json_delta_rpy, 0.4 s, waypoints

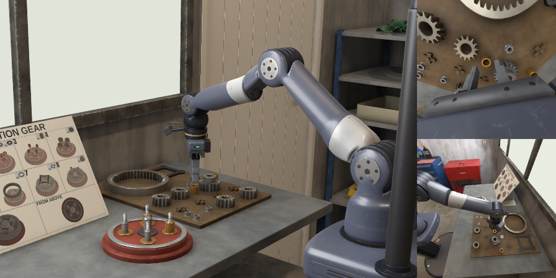R 670 -57 69, 0 0 -100, 70 -71 0, 38. Base. Camera -532 1414 673, 60 -76 -25, -78 -62 2

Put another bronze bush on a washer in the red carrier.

{"arm": {"position": {"x": 0.4, "y": 1.8, "z": -36.9}, "rotation": {"roll": 0.0, "pitch": 0.2, "yaw": 0.3}}}
